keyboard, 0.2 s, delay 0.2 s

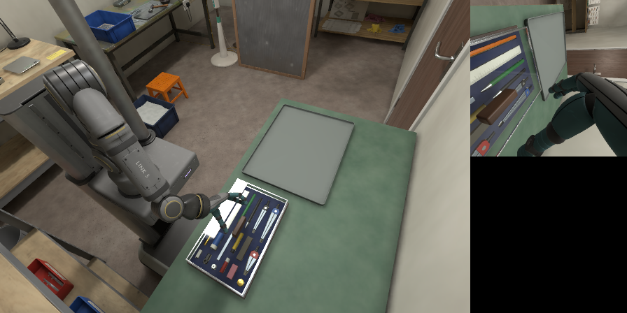R -73 660 292, 52 80 -31, 51 0 86, 81, tips 13 -11 103, 18 89 104, 3 90 105. Base. Camera 799, -8 79 61, 99 11 0

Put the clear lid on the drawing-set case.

esc
